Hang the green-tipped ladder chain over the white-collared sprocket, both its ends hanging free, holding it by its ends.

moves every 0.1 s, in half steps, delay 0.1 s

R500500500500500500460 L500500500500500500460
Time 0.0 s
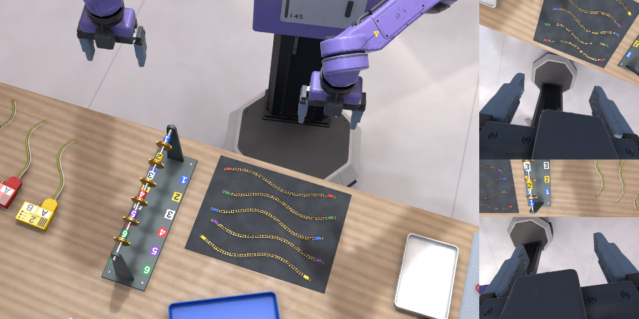C562 R450775448500600500401500513094e444758523 L556788422500600500401500513094e616738481

R509508496500496500460 L504508498500504500460
R526522489500490500460 L506520495500508500460
R547544478500482500466 L512536487500516500469
R568562470500472500500 L518554482500524500500
R584580462500466500500 L521566476500532500500
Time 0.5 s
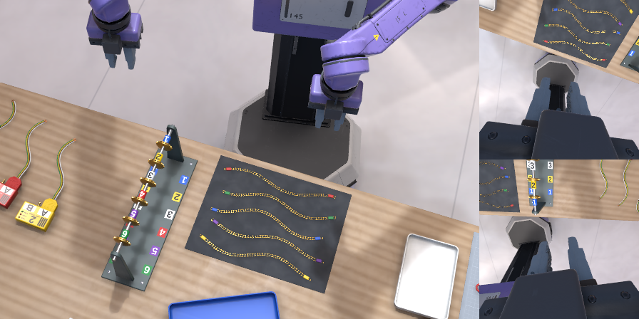C562 R453778447500600500400500507027e443759522 L557792421500600500402500517026e616738480

R593590458500460500500 L525578474500536500500
R596598456499458498500 L525582474500538500500
R597602458499454498500 L526586476500540500500
R596604459499452498500 L524588477500542500500e529530461
R594606459499450498500 L524590477500542500500e530534458
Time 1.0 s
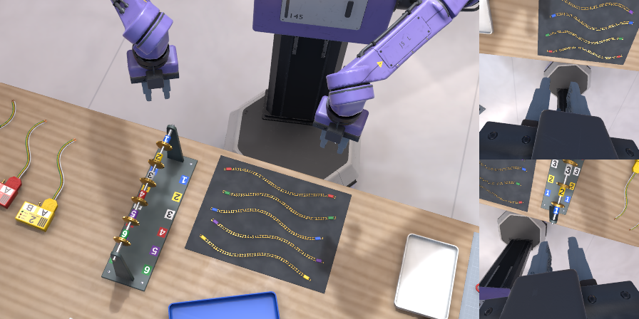C562 R471796439499600500402499481027e442766514 L562806416500600500409500540026e621742475

R592608460499450498500 L521592476500544500500e529538459
R588610460499450498500 L522592478500544500500e525540461
R582610463499450498500 L521592478498546501500
R575610467499448498500 L518592482498546501500
R570608469499448498500 L518590482498546501500
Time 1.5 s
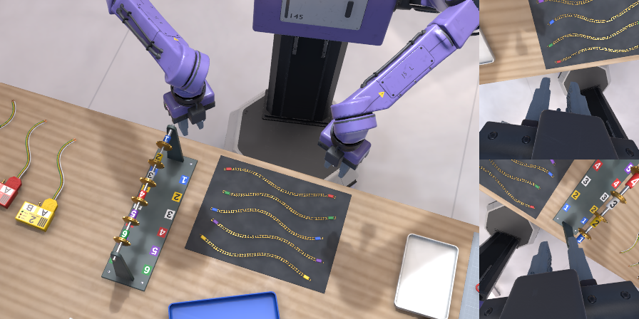C562 R487816431499600501413500450027e444771503 L566824412500600500424500565026e626749467

R564608472499448498500 L517590485500544500500
R559606475499448498500 L515590486500544500500
R554606477499448498500 L513588487500544500500e513550464
R546604479499448498500 L510588488500546500500
R540604482497448499500 L509586491500546500500
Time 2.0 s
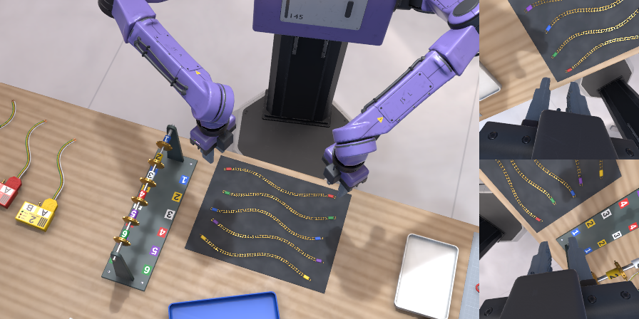C562 R499837426500600501435501424027e448777493 L569841409500600501447499585026e629757460

R535602485497448499500 L509586491498546501500
R529602487498448501500 L507586492498544501500
R522598491500450500500 L506584495498544501500
R516594492500452500500 L505580497500542500500
R511582495500458500500 L504568498500538500500e504546480
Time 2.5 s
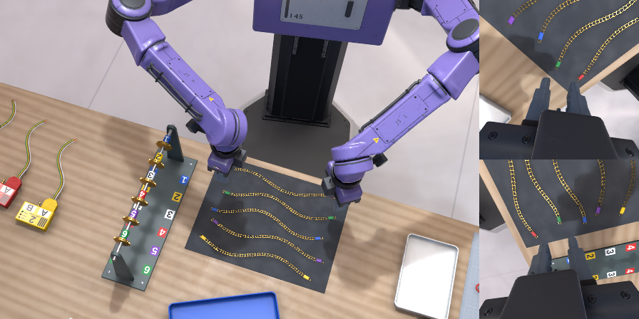C562 R505856423500600500464500407027e452783486 L570858407500600500474500597026e630767454

R507568496499464498500 L502556499500530500500e504540485
R502546499497476499500 L500538500498522501500
R500526500
R501510502498494501500
hold
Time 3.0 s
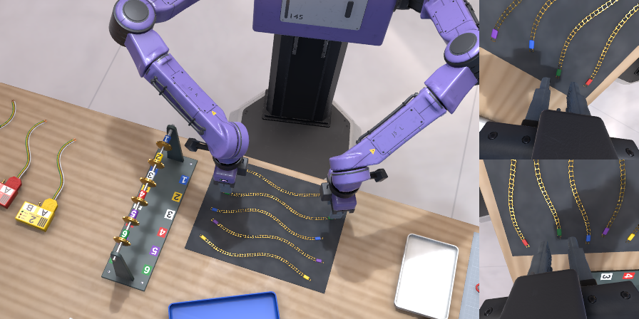C562 R506867423500600500482500402027e453789484 L570867407500600500491500600026e630774452

hold
R500500500
hold
R499510498500504500500 L500510500
R499524498500508500500 L499526498502502499500
R499544498502512499500 L499546498
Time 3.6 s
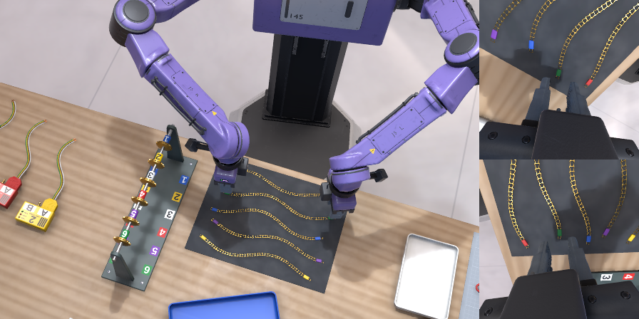C562 R506868423500600500483500402027e453789484 L570867407500600500492500600026e631774452

R499558498502516499500 L499560498501504497500
R499562498500514500500 L499562498499504498500
R500554500 L500554500
R499538503 L500538500
R501522502
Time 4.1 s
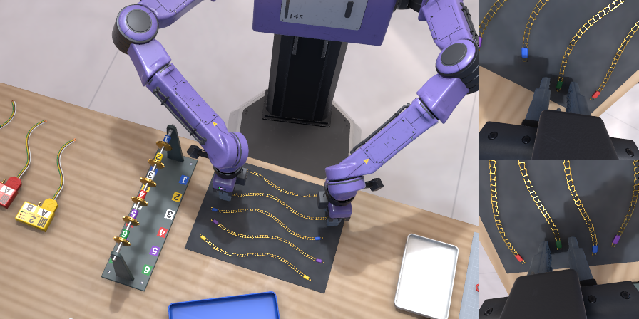C562 R506878422500600500475500403027e454793482 L570878406501600500494500600026e628779450

R501510502
hold
hold
R500500500500500500474 L500500500500500500474
hold
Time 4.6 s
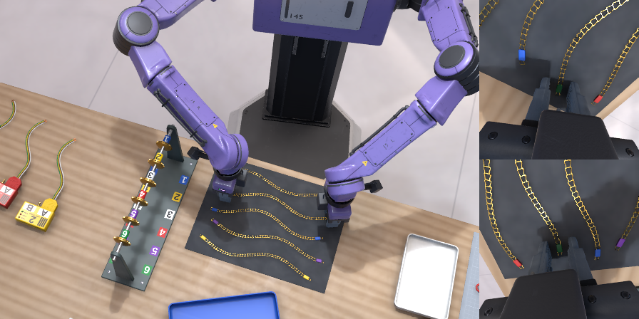C562 R506880423500600500474500403021e454795482 L570880406501600500494500600026e627781449

hold
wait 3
R500480500 L498482501
R500458500 L498460501e512482505
R497428499499500498500 L494428501499500503500e516466510
R494406501500500496500 L489404501497502504500e521456514
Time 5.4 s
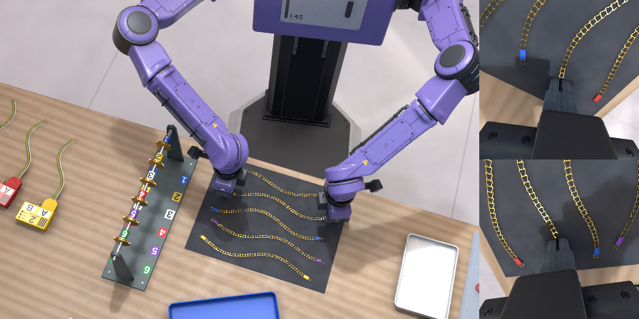C562 R506878423500600500474500403003e454794482 L570878406501600500494500600003e627780450

R486384498498500492500 L476384501496502509500
R479370499497502486500 L464370500492504515500
R465362497494502479500 L448364499485504523500
R454362498493502472500 L436362497480506532500e534446528
R439372499490502467500 L422372497476508537500e535458525
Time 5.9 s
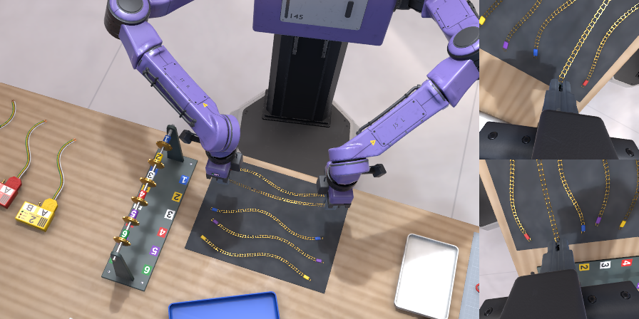C562 R503857422506600498474500404003e449786488 L566857406494600496495504600003e632769453

R428384500490504462500 L417382495476508541500
R417398499489504461500 L409398492472508543500
R408410499489504461500 L402408489473508545500
R397420500489502461500 L392420490472508546500
R388430500489502461500 L383426490472510546500
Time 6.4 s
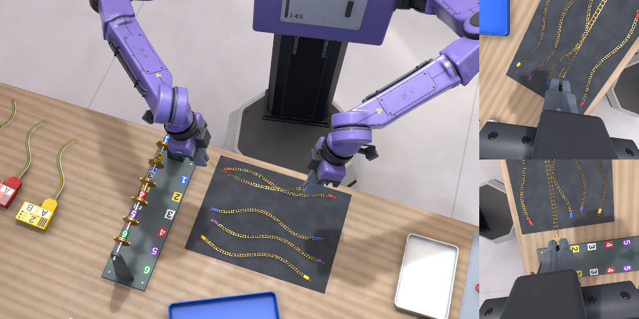C562 R492836422527596492472500404003e439785503 L552836405471594482497518598003e637763457

R377438499490502462500 L372436491472508543500e470504493
R369446497489504465500 L365444490473508540500
R361454496491504469500 L358454489476506537500
R359464495491504473500 L353464489479506533500
R357472496493502477500 L352472491483506529500
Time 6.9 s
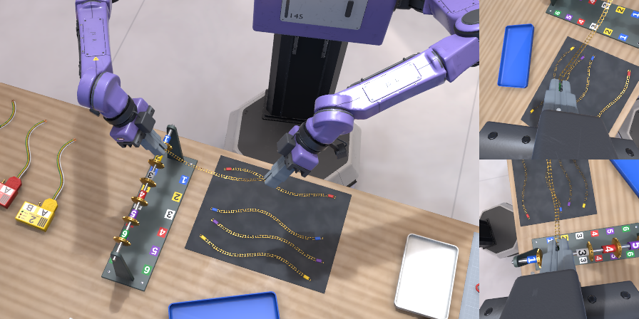C562 R469823422550585485470500405003e434788514 L529823403446578469495534594003e631763456

R359480495494502483500 L355480492487504522500
R369486494496500488500 L367486493490504516500e396532499
R387490494496500493500 L383492494e403536502
R411496496498500496500 L408496495496500506500e420536502
R436498497 L431498497
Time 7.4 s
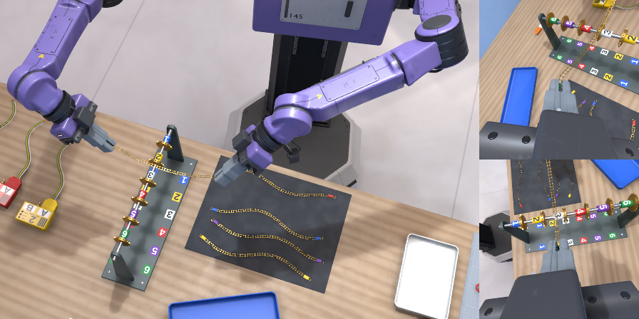C562 R442818421561577480469500405003e436787510 L501818401433565464493542590003e611767455

R461500497 L459500498
R481498498 L478500500
R493498499 L492500502498500501500
L498500501
hold
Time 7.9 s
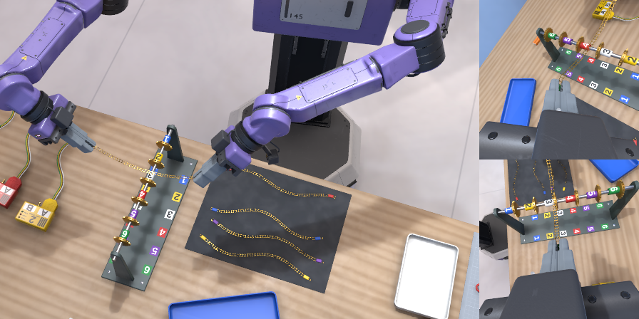C562 R432818420562576480469500405003e439786504 L490818401432563463492543590003e603771456

hold
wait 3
Le506520490
Le513538482
Le516556474
Le518566473
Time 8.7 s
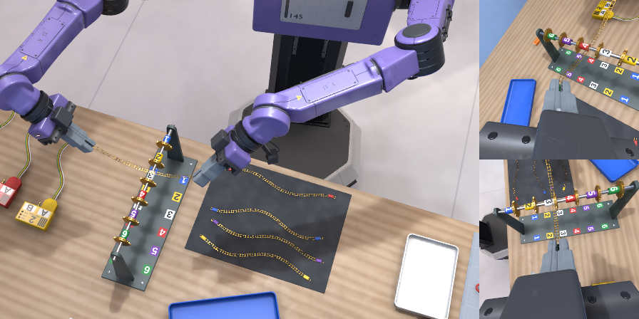C562 R432818420562576480469500405003e439786504 L490818401432563463492543590003e604773455

L502500499e514572475
R501502502 L500502500e510574479
R499516503 L502516499
R499532503 L501532497
R499546503 L503544496
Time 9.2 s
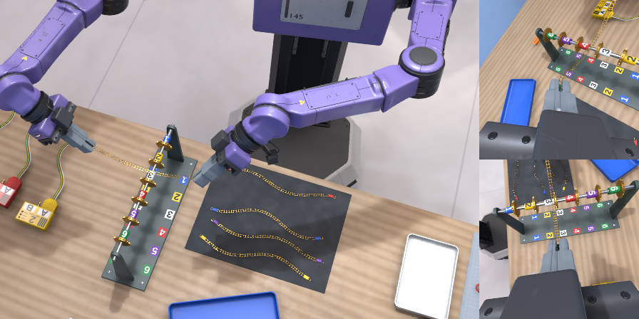C562 R432819420562576480469500405003e439786504 L490819401432563463492543590003e606786451

R499550503501502502500 L502550499
R499544503 L502544499
R499536503 L501536502
R500530500500500500500 L503530501
R500526500 L503528501
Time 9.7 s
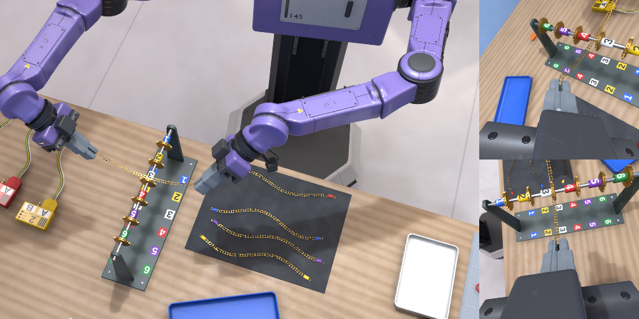C562 R431827421561577480468500405003e437789506 L490827401432563463492543590003e607789450

R500526500 L502526499
R500526500 L500526500
R500528500 L500528500
R498532501 L501532502
R500544500 L501544502e499524498
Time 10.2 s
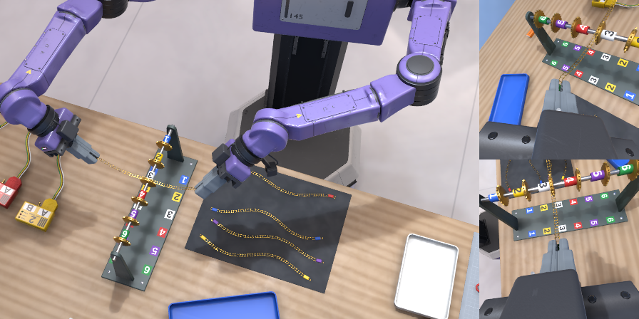C562 R431832421561576480469500405003e437791506 L490832401432563463492543590003e607791450

R502560499 L499558503e499536498
R512580496e496532502 L490582503
R521598494 L479598506
R537608488 L462608513
R552606483 L446608518
